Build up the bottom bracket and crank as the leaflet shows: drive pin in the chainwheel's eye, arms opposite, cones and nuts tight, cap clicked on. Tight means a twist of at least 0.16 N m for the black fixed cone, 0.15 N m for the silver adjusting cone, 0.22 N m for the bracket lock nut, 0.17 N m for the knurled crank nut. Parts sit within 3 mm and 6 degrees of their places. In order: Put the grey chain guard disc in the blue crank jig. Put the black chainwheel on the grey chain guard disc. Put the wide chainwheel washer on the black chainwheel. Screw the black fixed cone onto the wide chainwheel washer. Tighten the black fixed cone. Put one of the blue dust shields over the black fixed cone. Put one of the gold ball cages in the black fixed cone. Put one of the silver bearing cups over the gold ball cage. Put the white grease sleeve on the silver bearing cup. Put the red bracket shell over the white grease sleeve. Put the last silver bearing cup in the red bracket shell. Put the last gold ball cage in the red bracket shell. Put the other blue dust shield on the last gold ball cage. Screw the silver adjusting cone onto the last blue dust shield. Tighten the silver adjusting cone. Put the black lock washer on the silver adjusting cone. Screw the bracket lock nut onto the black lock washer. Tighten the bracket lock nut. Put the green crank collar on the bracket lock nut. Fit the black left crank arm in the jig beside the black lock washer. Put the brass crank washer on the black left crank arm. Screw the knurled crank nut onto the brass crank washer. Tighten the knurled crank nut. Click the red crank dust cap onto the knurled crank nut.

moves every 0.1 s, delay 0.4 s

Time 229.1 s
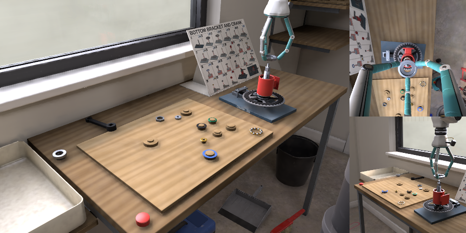C527 R591579524500600500521500402051t500468699i528516699m472516699e654477466

R500539498
R500537498
R500529499
R500517499
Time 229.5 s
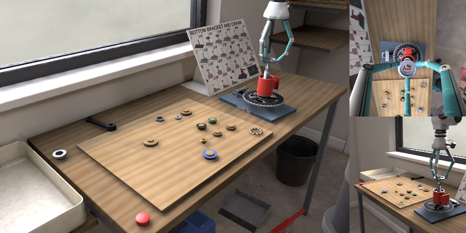C527 R591583524500600500521500402051t500468699i527516699m472516699e653478467

Ri488492497m513493497
R500501498
hold
hold
